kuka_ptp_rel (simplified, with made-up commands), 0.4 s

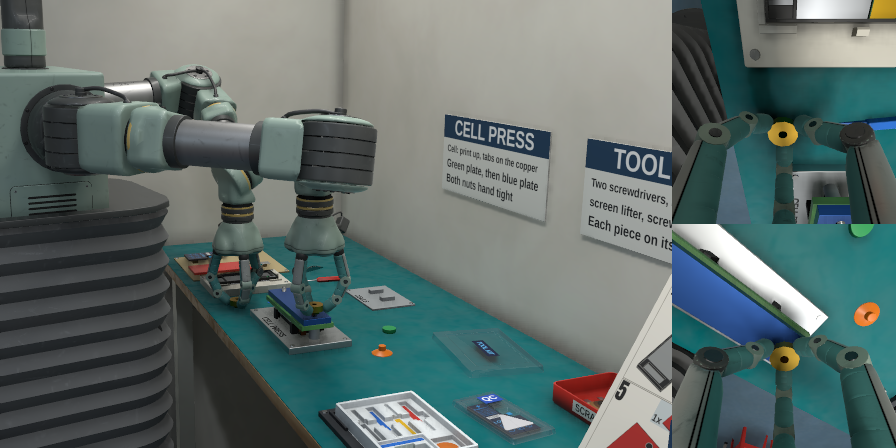R joints 90 56 -101 126 -126 97 -47, 395 -258 870, 1 1 -100, -5 -100 -1, 24, tips 0 -20 146, 18 8 145, -17 10 146. L joints 96 6 -118 111 -115 73 103, 379 -16 816, 0 0 -100, 94 34 0, 24, tips 0 20 145, 18 -10 146, -17 -10 146. Torso joints 336. Base. Camera -292 -1361 1290, 54 82 -22, 84 -55 1

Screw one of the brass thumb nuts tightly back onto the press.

R: PTP_REL {A1 -5.84, A2 0.00, A3 7.23, A4 -0.04, A5 -3.47, A6 5.23, A7 42.27}
R: GRIP(8.9)
L: PTP_REL {A1 -0.15, A2 0.00, A3 -0.11, A4 -0.01, A5 -0.19, A6 -0.09, A7 0.11}
L: GRIP(9.7)
SET_torso({t1 1.5})
